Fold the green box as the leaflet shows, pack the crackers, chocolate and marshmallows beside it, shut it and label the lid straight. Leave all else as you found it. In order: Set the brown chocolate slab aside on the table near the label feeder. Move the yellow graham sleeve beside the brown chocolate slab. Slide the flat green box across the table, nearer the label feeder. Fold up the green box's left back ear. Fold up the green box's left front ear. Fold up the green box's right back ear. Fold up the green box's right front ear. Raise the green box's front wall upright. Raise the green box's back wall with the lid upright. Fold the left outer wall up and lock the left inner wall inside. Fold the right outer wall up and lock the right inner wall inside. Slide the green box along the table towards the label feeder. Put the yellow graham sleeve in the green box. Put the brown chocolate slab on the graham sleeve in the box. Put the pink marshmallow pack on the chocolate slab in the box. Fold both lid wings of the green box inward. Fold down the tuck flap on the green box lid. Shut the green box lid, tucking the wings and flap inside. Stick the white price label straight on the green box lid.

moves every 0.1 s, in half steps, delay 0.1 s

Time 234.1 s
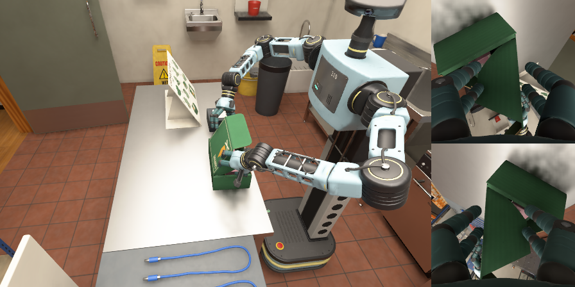C541 R512675475484577438584543532058t519463631i519537631m481538631r481461631e567616569 L519669410466575556412454508059t518538631i519462632m481462631r481537631e599605338

R503544500 L523456452483472463500e504464496
R503544500r500503500 L533446482477466450500r500501500
R503536503 L537432498471464444500
R503524503m500499499r500505500 L537414517464472443500
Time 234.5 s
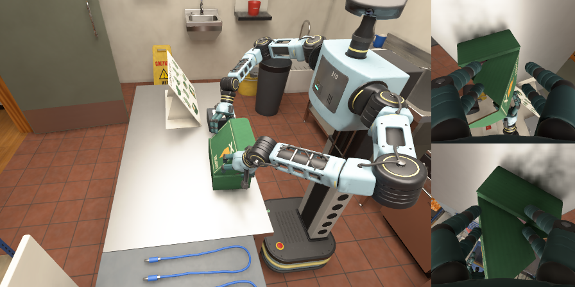C541 R513681475486578439585542533058t519463631i519537631m481538632r481459631e566618567 L524662403477587543403476496059t518538631i519462632m481462631r481537631e599599338

L536402532458482446500
Rr500507501 L527420530467490460500
R501508501r500509501 L517452520479496476500
Rr500510500
